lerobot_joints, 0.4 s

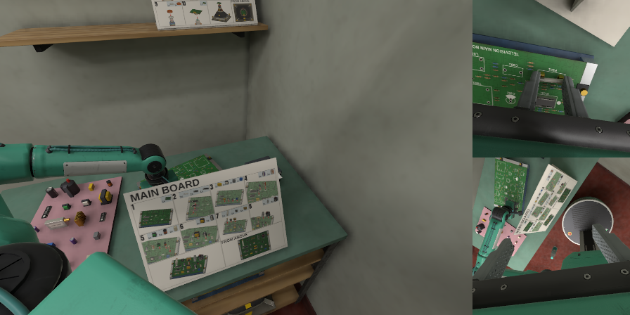R joints 146 4 -94 61 -38 103 -111, 458 75 1499, 8 18 -98, -4 -98 -19, 110. L joints 74 84 -98 115 77 -69 -83, 428 474 836, 0 0 -100, -89 45 0, 31. Torso joints 642. Base. Camera 129 41 1442, 68 35 -65, 45 -89 0
{"right_j1.pos": 146.2, "right_j2.pos": 4.5, "right_j3.pos": -94.5, "right_j4.pos": 60.7, "right_j5.pos": -38.2, "right_j6.pos": 103.4, "right_j7.pos": -111.3, "right_grip.pos": 100, "left_j1.pos": 73.5, "left_j2.pos": 84.0, "left_j3.pos": -97.7, "left_j4.pos": 115.1, "left_j5.pos": 77.4, "left_j6.pos": -69.2, "left_j7.pos": -83.3, "left_grip.pos": 28, "t1.pos": 641.7, "forward.pos": 0.0, "left.pos": 0.0, "turn_left.pos": 0.0}

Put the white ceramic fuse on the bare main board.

{"right_j1.pos": 146.2, "right_j2.pos": 4.4, "right_j3.pos": -94.5, "right_j4.pos": 60.5, "right_j5.pos": -38.2, "right_j6.pos": 103.4, "right_j7.pos": -111.4, "right_grip.pos": 100, "left_j1.pos": 73.3, "left_j2.pos": 84.0, "left_j3.pos": -97.9, "left_j4.pos": 115.1, "left_j5.pos": 77.3, "left_j6.pos": -68.9, "left_j7.pos": -83.3, "left_grip.pos": 42, "t1.pos": 641.3, "forward.pos": 0.0, "left.pos": 0.0, "turn_left.pos": 0.0}
